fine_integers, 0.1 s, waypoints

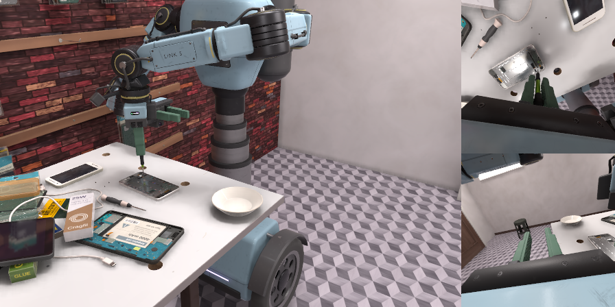R 325 69 119, -5 100 0, 100 5 -1, 28. L 480 78 78, 0 0 -100, -69 -72 0, 14. Camera 1041 752 427, -75 -54 -39, -58 81 0
32500,6909,11928,-11726,-12243,-11640,2805,48031,7790,7784,29136,-11669,-37,1425

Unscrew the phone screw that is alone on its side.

32471,6918,11952,-11717,-12236,-11646,2805,48031,7792,7384,29191,-11526,-38,4
